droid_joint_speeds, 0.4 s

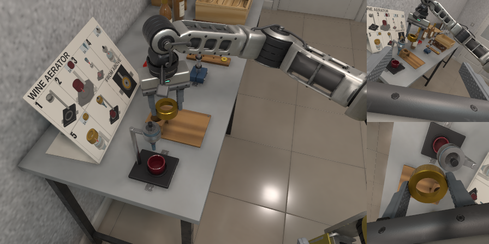R joints 95 43 -75 69 -93 109 -82, 534 -306 254, 0 0 -100, 95 32 0, 57. L joints 37 51 -9 131 -70 52 -6, 370 95 395, 27 -96 -7, -94 -28 19, 110. Torso joints 412. Base. Camera 452 206 785, 5 -66 -75, -100 -6 -1

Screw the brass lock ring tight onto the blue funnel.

[0.10, -0.40, -0.21, -0.56, 0.02, -0.15, -0.15, 0.51, 0.00, 0.00, 0.00, 0.00, 0.00, 0.00, 0.00, 0.00, 0.000, 0.000, 0.000, 0.000]
